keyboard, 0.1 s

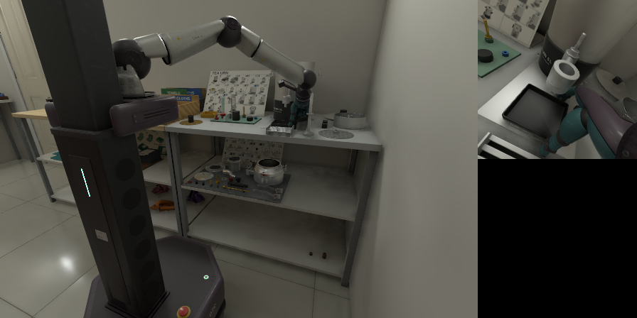R 255 237 1069, -20 98 7, 36 0 93, 96, tips 15 -12 123, 24 105 124, 6 106 125, -10 40 65, -22 39 58. Base. Camera 1044, -1 37 93, 100 2 0

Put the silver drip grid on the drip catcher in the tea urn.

> a1 r3
